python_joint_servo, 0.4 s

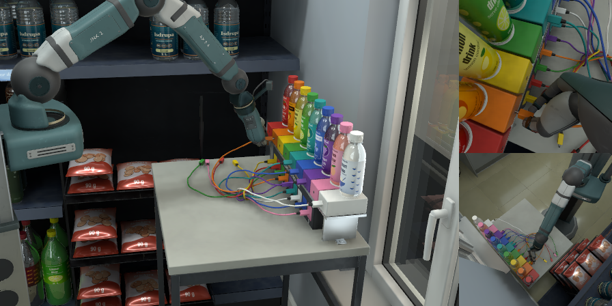R joints 3 51 89 18 127, 722 -15 110, 67 45 -60, -25 -63 -74, 2, tips 15 35 124, 17 58 126, 7 45 63. Torso joints 733. Base. Camera -174 -1384 752, 45 80 -39, 87 -48 1
arm.servo_j([0.049, 0.885, 1.557, 0.306, 2.219])
arm.gripper.move(0.002)
arm.move_thumb(0.015, 0.035, 0.124)
arm.move_index(0.017, 0.058, 0.126)
arm.move_middle(0.007, 0.045, 0.063)
torso.move(0.733)
base.move(0.000, 0.000, 0.000)

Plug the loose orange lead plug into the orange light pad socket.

arm.servo_j([0.050, 0.888, 1.548, 0.309, 2.219])
arm.gripper.move(0.000)
arm.move_thumb(0.018, 0.049, 0.119)
arm.move_index(0.018, 0.044, 0.120)
arm.move_middle(0.006, 0.045, 0.063)
